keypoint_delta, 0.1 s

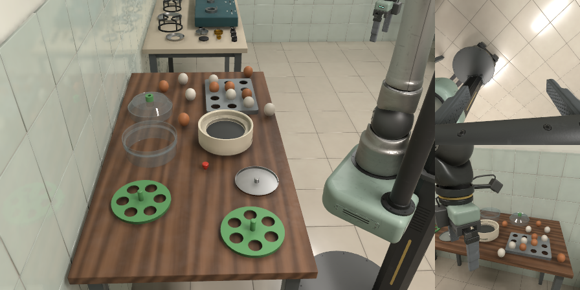R 579 526 1380, 0 100 0, 61 0 79, 110. Base. Camera 872, 0 60 80, 100 0 0

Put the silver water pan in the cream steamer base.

R499500500524500532476500468 B500500500
